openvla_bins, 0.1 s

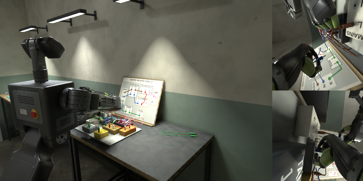R -245 227 1429, 80 54 27, -12 -30 95, 13, tips 17 27 107, 17 67 107, 6 43 71, -10 41 64, -22 39 59. L -220 92 1530, 83 32 45, -45 -6 89, 0, tips 18 -35 106, 19 -56 108, 7 -45 63, -10 -43 56, -22 -42 51. Base. Camera 564, -4 -98 -21

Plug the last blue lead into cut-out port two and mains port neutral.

128 128 128 128 128 128 33 128 128 128 128 127 128 128 128 128 128 128 129 128 128 128 128 128 128 128 128 128 1 128 128 128 128 128 128 128 128 128 128 128 128 128 128 128 128 128 128
